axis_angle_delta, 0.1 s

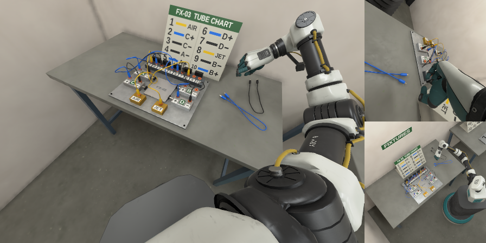R 456 -547 137, 36 0 -93, 14 99 5, 11, tips 17 29 106, 18 65 108, 6 43 74, -10 41 66, -21 39 60. Base. Head -27 48. Camera 141 -42 487, 46 -30 -84, -45 -89 7

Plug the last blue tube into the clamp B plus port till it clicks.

position: 0.0 -0.1 0.0; gripper: 1.0; thumb: 0.0 0.0 0.0; index: 0.0 -0.1 0.0; middle: 0.1 0.0 0.0; ring: 0.0 0.0 0.0; little: 0.0 0.0 0.0
base: -2.2 -2.2 2.2
